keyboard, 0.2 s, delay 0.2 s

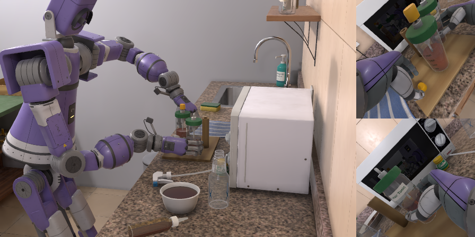R 60 586 1628, 74 21 64, 65 -1 -76, 48, tips 16 10 125, 21 73 126, 4 74 126, -13 77 122. L 27 587 1816, 0 100 -1, -79 0 61, 42, tips 15 -19 125, 21 -75 126, 4 -75 125, -12 -76 122. Base. Camera 646, 0 29 96, 100 1 0

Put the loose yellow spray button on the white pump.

R> x16 thumb 0 10 -2 index -1 -6 -2 middle 0 -3 -1 ring 0 -2 -1 L> f9 s1 x9 thumb 0 -4 0 index 0 3 0 middle 0 4 1 ring 0 4 0
